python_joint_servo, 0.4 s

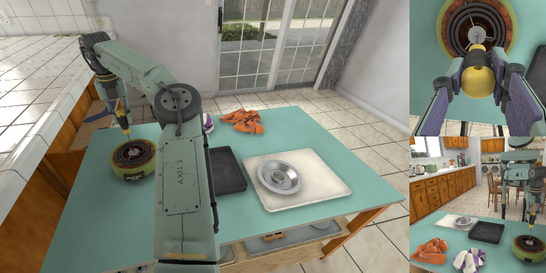R joints 24 108 -92 52 -74 99 29, 878 38 255, 0 0 -100, 0 -100 0, 31. Torso joints 608. Base. Head -22 40. Camera 234 -32 642, 71 -29 -64, -37 -93 0
arm.servo_j([0.414, 1.889, -1.611, 0.914, -1.298, 1.734, 0.512])
arm.gripper.move(0.031)
torso.move(0.608)
base.move(0.000, 0.000, 0.000)
head.move(-0.383, 0.698)

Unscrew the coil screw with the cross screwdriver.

arm.servo_j([0.399, 1.859, -1.567, 0.885, -1.347, 1.763, -0.444])
arm.gripper.move(0.000)
